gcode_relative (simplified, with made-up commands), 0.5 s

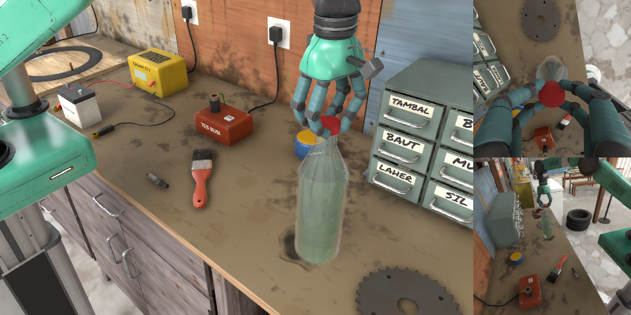R 534 409 305, 0 1 -100, -29 -96 -1, 20, tips 20 -18 145, 18 18 144, -18 17 144, -18 -17 144. Camera 817 -86 643, -58 57 -58, 73 68 -6

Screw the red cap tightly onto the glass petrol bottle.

G91 G1 X0.2 Y-0.3 Z1.4 A0.1 B-0.2 C0.2 S5.0
